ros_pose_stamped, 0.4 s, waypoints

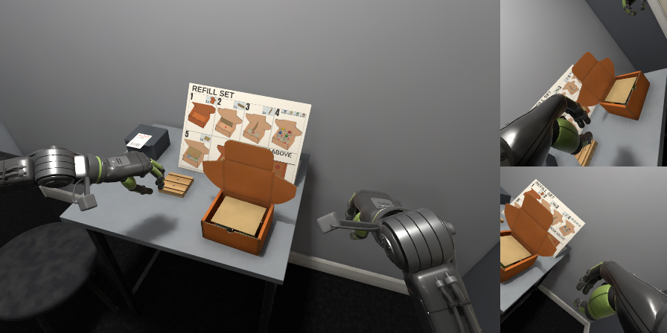R 483 -334 1042, 22 3 -97, 97 11 22, 13, tips 15 33 125, 24 61 125, 6 61 126, -10 40 66, -21 39 60. L 513 144 978, 34 -17 -93, -71 60 -37, 12, tips 15 -33 124, 23 -60 125, 7 -61 125, -10 -40 66, -21 -39 60. Base. Camera 76 -218 1506, 73 19 -65, 28 -96 3
right_pose: {position: {x: 0.4825, y: -0.3338, z: 1.0424}, orientation: {x: 0.662, y: 0.741, z: 0.085, w: 0.074}}
right_gripper: {position: 0.0133}
right_thumb: {thumb_x: 0.0150, thumb_y: 0.0328, thumb_z: 0.1246}
right_index: {index_x: 0.0239, index_y: 0.0609, index_z: 0.1254}
right_middle: {middle_x: 0.0064, middle_y: 0.0612, middle_z: 0.1256}
right_ring: {ring_x: -0.0098, ring_y: 0.0399, ring_z: 0.0659}
right_little: {little_x: -0.0211, little_y: 0.0388, little_z: 0.0597}
left_pose: {position: {x: 0.5134, y: 0.1443, z: 0.9782}, orientation: {x: -0.419, y: 0.887, z: -0.152, w: 0.120}}
left_gripper: {position: 0.0124}
left_thumb: {thumb_x: 0.0149, thumb_y: -0.0331, thumb_z: 0.1242}
left_index: {index_x: 0.0234, index_y: -0.0604, index_z: 0.1253}
left_middle: {middle_x: 0.0066, middle_y: -0.0607, middle_z: 0.1251}
left_ring: {ring_x: -0.0098, ring_y: -0.0399, ring_z: 0.0662}
left_little: {little_x: -0.0211, little_y: -0.0389, little_z: 0.0596}
base: {forward: 0.0000, left: 0.0000, turn_left: 0.000}

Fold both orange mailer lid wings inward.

right_pose: {position: {x: 0.4826, y: -0.3342, z: 1.0424}, orientation: {x: 0.663, y: 0.740, z: 0.085, w: 0.074}}
right_gripper: {position: 0.0131}
right_thumb: {thumb_x: 0.0150, thumb_y: 0.0327, thumb_z: 0.1247}
right_middle: {middle_x: 0.0063, middle_y: 0.0616, middle_z: 0.1252}
right_ring: {ring_x: -0.0099, ring_y: 0.0399, ring_z: 0.0657}
right_little: {little_x: -0.0213, little_y: 0.0392, little_z: 0.0594}
left_pose: {position: {x: 0.5137, y: 0.1443, z: 0.9780}, orientation: {x: -0.419, y: 0.887, z: -0.152, w: 0.120}}
left_gripper: {position: 0.0208}
left_thumb: {thumb_x: 0.0570, thumb_y: -0.0581, thumb_z: 0.1132}
left_index: {index_x: 0.0265, index_y: -0.1067, index_z: 0.1223}
left_middle: {middle_x: 0.0066, middle_y: -0.0887, middle_z: 0.1311}
left_ring: {ring_x: -0.0108, ring_y: -0.0409, ring_z: 0.0872}
left_little: {little_x: -0.0211, little_y: -0.0388, little_z: 0.0686}
base: {forward: 0.0000, left: -0.0001, turn_left: 0.000}
